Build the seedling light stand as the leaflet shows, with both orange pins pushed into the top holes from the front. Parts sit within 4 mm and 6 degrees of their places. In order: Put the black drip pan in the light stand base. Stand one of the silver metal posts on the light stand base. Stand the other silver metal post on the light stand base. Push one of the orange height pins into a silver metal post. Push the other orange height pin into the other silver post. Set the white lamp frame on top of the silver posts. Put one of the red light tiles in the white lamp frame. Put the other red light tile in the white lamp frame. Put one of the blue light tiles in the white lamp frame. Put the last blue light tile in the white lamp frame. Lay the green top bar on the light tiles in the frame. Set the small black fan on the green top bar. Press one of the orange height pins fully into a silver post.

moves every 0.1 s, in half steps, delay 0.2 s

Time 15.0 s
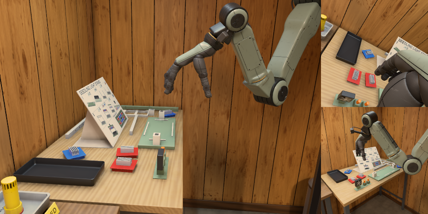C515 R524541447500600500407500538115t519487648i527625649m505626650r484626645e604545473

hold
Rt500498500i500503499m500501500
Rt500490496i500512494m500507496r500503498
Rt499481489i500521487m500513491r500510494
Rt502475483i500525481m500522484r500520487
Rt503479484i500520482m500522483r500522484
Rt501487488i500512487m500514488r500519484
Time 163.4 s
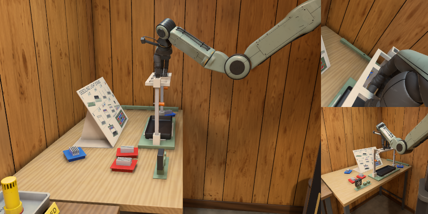C515 R498545559492600503502497600011t520542648i527571650m505571649r484570645e580525501

hold
R503514500
R502528501500500497500
R500534500
R500530500
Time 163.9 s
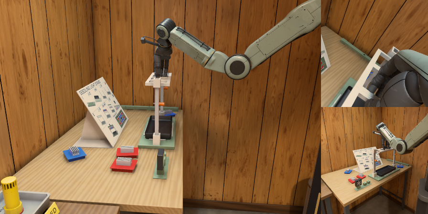C515 R499547559493600503502497600011t520542648i527571650m505571649r484570645e581526501

R501532498
R502532501
R503532500
R502528501
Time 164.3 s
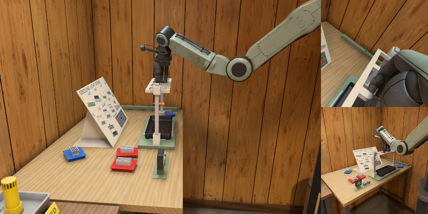C515 R498555559494600503502497600011t520542648i527571650m505571649r484570645e583528501

R500520500
R500512500
R501510498
R503508500
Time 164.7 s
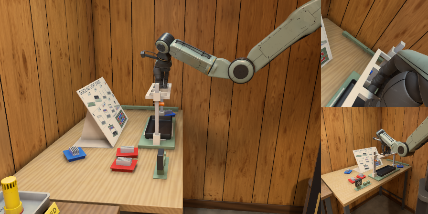C515 R498561559494600503502497600011t520542648i527571650m505571649r484570645e584529500

R503504500
R500500500
hold
Ri500488495r500498500
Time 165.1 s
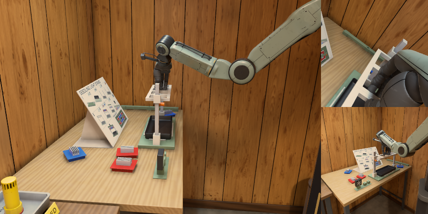C515 R499562559494600503502497600011t520542648i527571650m505571649r484570645e584530500

hold
hold
hold
Rt499509497i500494498m500498499r500499499
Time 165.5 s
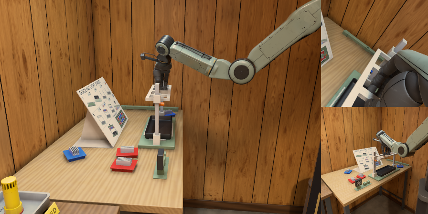C515 R498562559494600503502497600011t520542648i527571649m505571649r484570646e584529500

Rt500499500i500500501m500499500r500500499
Ri500501500m500501500r500501500
hold
Rt500500499i500501500m500502500r500502501
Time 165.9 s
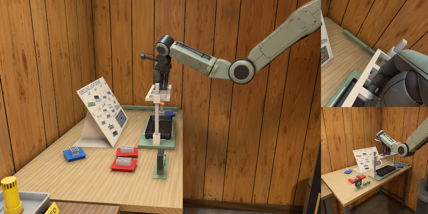C515 R498562559494600503502497600014t520539649i527572650m505572649r484571645e584529500

Rt500499500i500501500r500502500
Rt500495500i500505500m500505500r500505500
Rt500494500i500506500m500505500r500508500
Rm500505500
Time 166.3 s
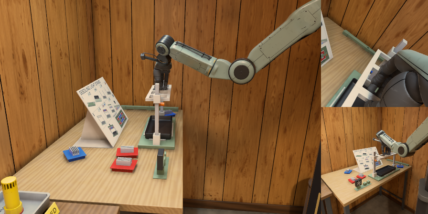C515 R498562559494600503502497600017t520538648i527574650m505574649r484573646e584530500

Ri500502500r500504500
R500488500
R500468500
R498446493500498500500t500496500i500504500m500504500r500504500
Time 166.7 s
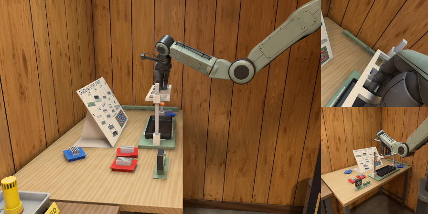C515 R498561559494600503502497600027t520533648i527579650m505579649r484580646e584529500

R490430483500494500500t500493500i500507500m500507500r500507500
R479434465500484497500t500490500i500510500m500510500r500510500
R467454441499474494500t500489500i500511500m500511500r500510500
R459476427501468496500t500488500i500511500m500511500r500511500
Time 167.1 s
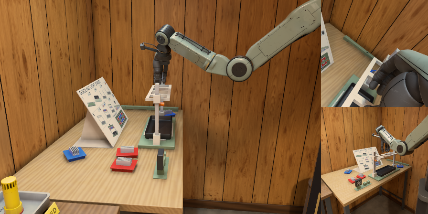C515 R496548555494600502495497600040t520527648i527586650m505586649r484587646e580526499

R458496422501466496500t500488500i500511500m500511500r500511499
R462512420501466496500t500489500i500510500m500510500r500510500
R465520419500466497500
R469528420500466497500r500503500
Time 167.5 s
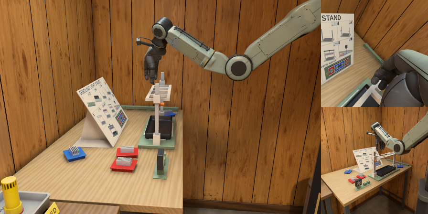C515 R487546538498600502470497595068t519513648i528600650m505599650r484600645e578526493

R471536419500466497500
R473542418500466497500
R476546418498466499500
R476548418498466499500
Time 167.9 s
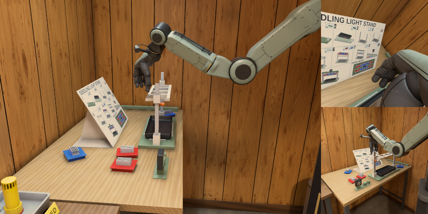C515 R480554520500600502446498584074t519509648i528603650m505603649r484603645e580528486

R476552418498466499500
R478554419497466498500
R478554419497466498500
R478556422497468500500
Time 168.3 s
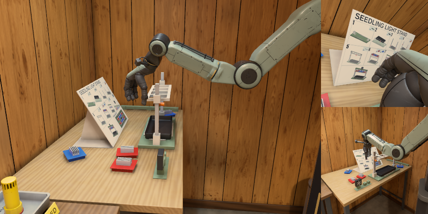C515 R475565501502600501426500567074t520509648i528603650m505603649r484603645e582531480

R481556424497468500500
R484556424497466500500
R485556427497466500500
R487554430496466502500
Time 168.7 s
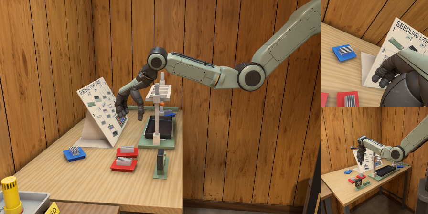C515 R471578484503600501411502546074t520509648i528603650m505603649r484603645e583532476

R489554437498466503500
R493562442499468504500
R495570449498472503500
R496570465498480503500
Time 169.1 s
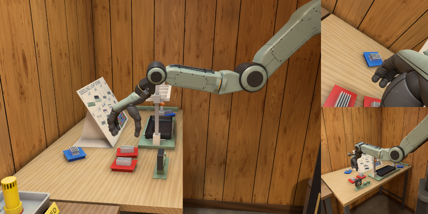C515 R468591469502600501402501522074t520509648i528603650m505603649r484603645e583532473

R497558483498490503500
R499538494499496502500
hold
hold
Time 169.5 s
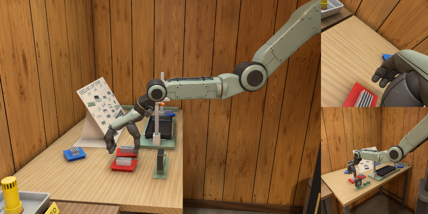C515 R467603464501600500401501511074t520509648i528603650m505603649r484603645e582531472

hold
hold
hold
R499502502
hold
